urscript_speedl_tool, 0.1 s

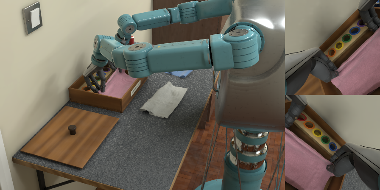R -102 796 1489, 28 95 -11, -89 30 34, 0, tips 16 35 122, 20 49 123, 4 43 124. L -168 797 1318, 28 95 -10, 89 -30 -35, 0, tips 14 -33 123, 19 -45 124, 4 -43 123. Base. Camera 845, 1 53 85, 100 -1 0

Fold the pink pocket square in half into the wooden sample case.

speedl(in_tool([-0.003, 0.032, 0.017, 0.10, -0.01, 0.00]), a=5) # right
rq_move(255) # right
set_thumb([0.000, 0.000, 0.000]) # right
set_index([0.000, 0.000, 0.000]) # right
set_middle([0.000, 0.000, 0.000]) # right
speedl(in_tool([-0.002, -0.037, 0.033, -0.10, 0.00, 0.00]), a=5) # left
rq_move(255) # left
set_thumb([0.000, 0.000, 0.000]) # left
set_index([0.000, 0.000, 0.000]) # left
set_middle([0.000, 0.000, 0.000]) # left
set_base([0.000, 0.000, 0.00])
